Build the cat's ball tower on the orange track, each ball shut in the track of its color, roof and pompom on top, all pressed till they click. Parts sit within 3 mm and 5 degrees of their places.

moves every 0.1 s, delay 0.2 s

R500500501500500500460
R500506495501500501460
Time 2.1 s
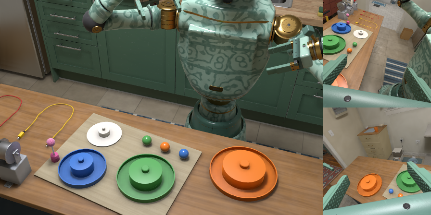C542 R500650529529531409404508472110e433684584 L586680508413545523524498597110e662718518

R500517487502499501463 L500499501
R500528478503498502500
R499538472504497503500
R500544470505497503500
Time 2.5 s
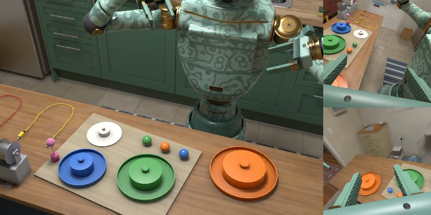C542 R500657523529534411405507471055e433689584 L586680508413545523524498597110e662718518

R500545471505498503500
R500546473505497504500
R499548476505497504500
R499550478505498503500
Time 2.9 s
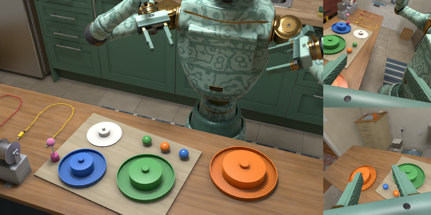C542 R500677511532543415406504467055e434701583 L586680508413545523524498597110e662718518

R500551480505498503500
R500551482504498503500
R500552484504498503500
R500552486504498503500
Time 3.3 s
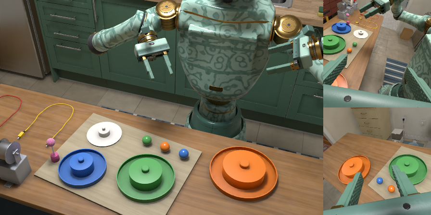C542 R500700501533550420407503463055e435711584 L586680508413545523524498597110e662718518

R500552487504498503500
R501552488504498503500
R501553489504498503500
R500545491504498502500
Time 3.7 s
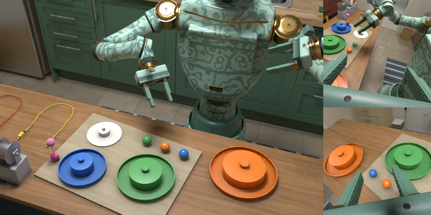C542 R500721496533556424408501461055e437719586 L586680508413545523524498597110e662718518

R500533494503499502500
R500519497
R500507500
R500501501500500500500
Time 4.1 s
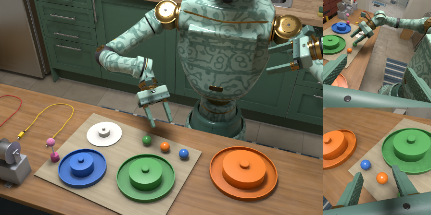C542 R500739492533561428409500458055e440727587 L586680508413545523524498597110e662718518

hold
hold
R500499500
hold
R500498500
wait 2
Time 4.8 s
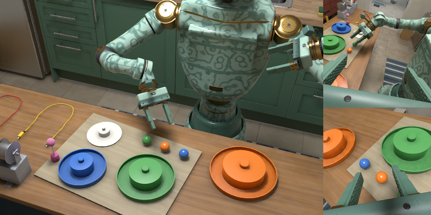C542 R500739492533561428409500458055e440727587 L586680508413544523524498597110e662718518

R500501500
R501509497
R503519494
R504527491
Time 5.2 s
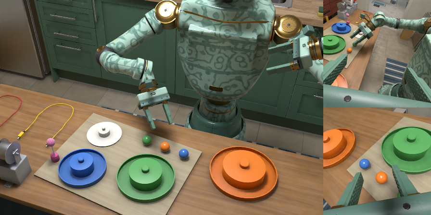C542 R500741492533561428409500458055e441728587 L586680508413544523524498597110e662718518

R504531489
R504526491
R503519494
R502514496
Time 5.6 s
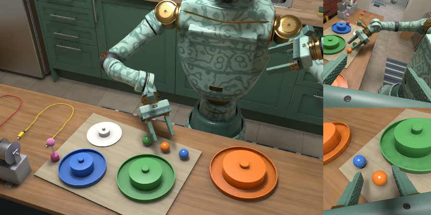C542 R502753487533561428409500458055e445734586 L586680508413545523524498597110e662718518

R502512497
R501512497
R501511497
R501506499
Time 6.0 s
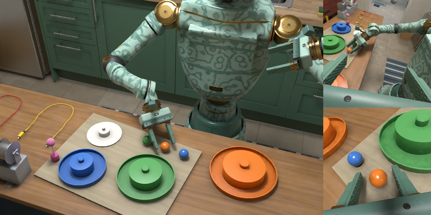C542 R503759485533561428409500458055e447737586 L586680508413545523524498597110e662718518

hold
hold
R500499500500500500460
R500499500500500500460
R500499501500500500460
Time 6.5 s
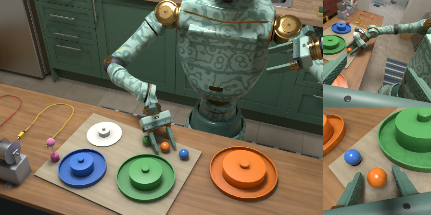C542 R503761485533561428409500458055e448737586 L586680508413544523524498597110e662718518

R500499501500500500490
R500500500500500500490
R500500500500500500490
hold
hold
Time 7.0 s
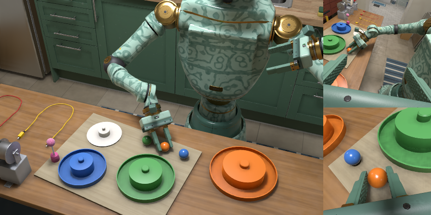C542 R503761485533561428409500458034e448737586 L586680508413544523524498597110e662718518

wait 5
R500500501
hold
hold
R503489500
R507479499
R517474496500498500500
R527475493500495500500
R530482492499491499500
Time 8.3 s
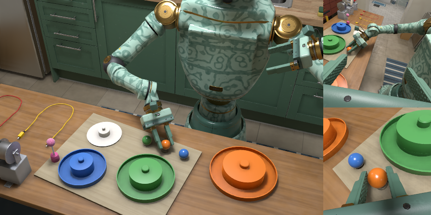C542 R505755485534561428409500458034e448735582 L586680508413545523524498597110e662718518

R531488493499487499500
R536491492499484499500
R543492491498484499500
R547493490498484499500
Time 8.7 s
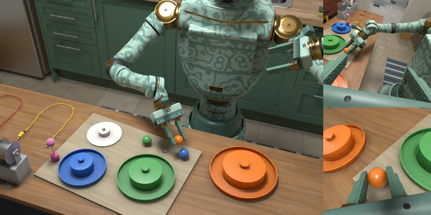C542 R519748481545560434417500444034e453733571 L586680508413545523524498597110e662718518

R547493489499485499500
R546493490499486499500
R543494491499486499500
R533495493499489499500
